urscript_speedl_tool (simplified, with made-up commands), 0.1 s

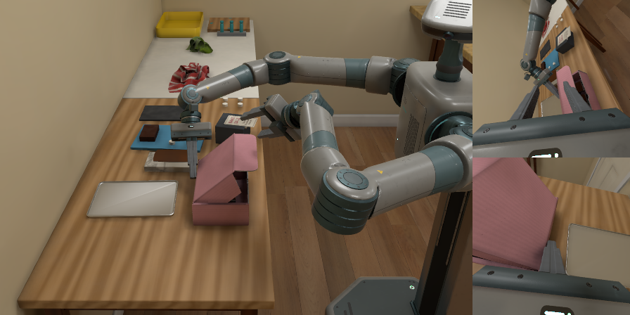R -140 826 1300, 6 71 -70, -100 0 -9, 0. L 47 626 1245, -54 49 69, 66 75 -2, 64. Base. Camera 1708, 0 51 86, 100 1 0

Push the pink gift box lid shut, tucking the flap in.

right: speedl(in_tool([-0.003, -0.001, -0.003, 0.00, 0.00, 0.00]), a=5)
right: rq_move(255)
left: speedl(in_tool([-0.003, 0.001, 0.061, -0.02, -0.06, -0.07]), a=5)
left: rq_move(128)
set_base([0.000, 0.000, 0.00])
